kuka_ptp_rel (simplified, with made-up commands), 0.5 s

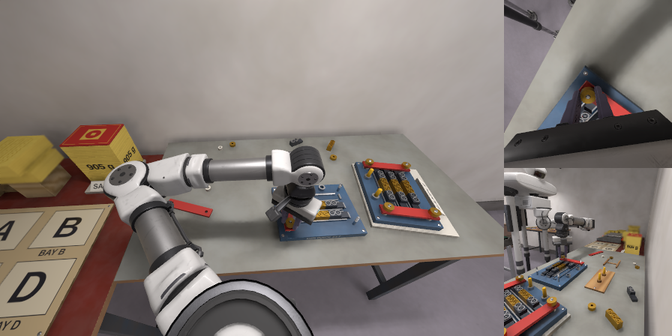R joints -38 88 81 140 84 97 122, 504 -161 58, 0 0 -100, 70 72 0, 25. Torso joints 609. Base. Camera 250 -12 553, 70 -11 -71, -15 -99 0

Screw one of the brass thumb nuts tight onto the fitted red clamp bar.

PTP_REL {A1 0.52, A2 -1.20, A3 -0.62, A4 -0.16, A5 0.07, A6 1.58, A7 32.08}
GRIP(40.2)
SET_torso({t1 -0.9})
SET_base({forward 0.3, left -0.1, turn_left 0.01})
